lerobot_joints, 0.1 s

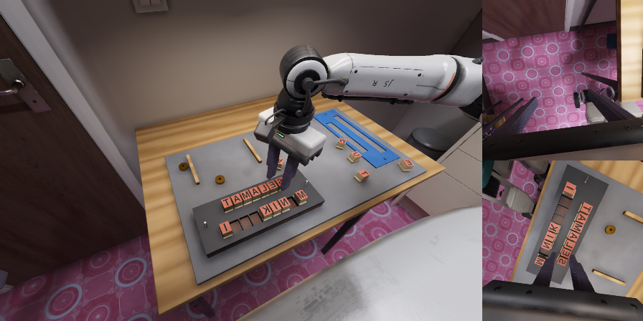R joints 93 61 -88 124 -86 93 -40, 368 -240 81, 0 0 -100, 97 25 0, 35. L joints 66 72 -46 123 96 -112 50, 350 330 140, 0 0 -100, 0 -100 0, 128. Torso joints 292. Base. Head -25 47. Camera 142 -34 461, 62 -29 -73, -42 -91 0
{"right_j1.pos": 92.7, "right_j2.pos": 60.6, "right_j3.pos": -88.4, "right_j4.pos": 124.4, "right_j5.pos": -86.3, "right_j6.pos": 92.5, "right_j7.pos": -40.4, "right_grip.pos": 27, "left_j1.pos": 66.1, "left_j2.pos": 71.6, "left_j3.pos": -45.7, "left_j4.pos": 123.5, "left_j5.pos": 96.0, "left_j6.pos": -112.0, "left_j7.pos": 50.5, "left_grip.pos": 100, "t1.pos": 292.3, "forward.pos": 0.0, "left.pos": 0.0, "turn_left.pos": 0.0, "pan.pos": -25.1, "tilt.pos": 47.0}

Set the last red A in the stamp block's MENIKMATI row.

{"right_j1.pos": 94.1, "right_j2.pos": 61.3, "right_j3.pos": -90.5, "right_j4.pos": 115.4, "right_j5.pos": -87.1, "right_j6.pos": 91.9, "right_j7.pos": -63.7, "right_grip.pos": 27, "left_j1.pos": 66.2, "left_j2.pos": 71.5, "left_j3.pos": -45.6, "left_j4.pos": 123.4, "left_j5.pos": 96.1, "left_j6.pos": -112.1, "left_j7.pos": 50.5, "left_grip.pos": 100, "t1.pos": 291.5, "forward.pos": 0.0, "left.pos": 0.0, "turn_left.pos": 0.0, "pan.pos": -25.0, "tilt.pos": 47.0}
